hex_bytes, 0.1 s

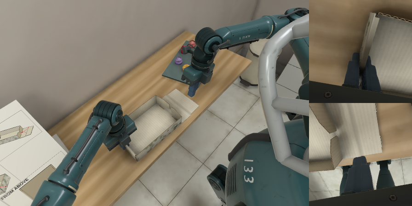R 87 563 452, -18 97 -14, 73 23 64, 0. L -165 630 286, 0 100 0, 75 0 67, 6. Base. Camera 1477, -7 80 59, 100 9 0

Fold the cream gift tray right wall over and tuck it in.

7FC8077FB800800800FFF800800800800800800FFF800800800
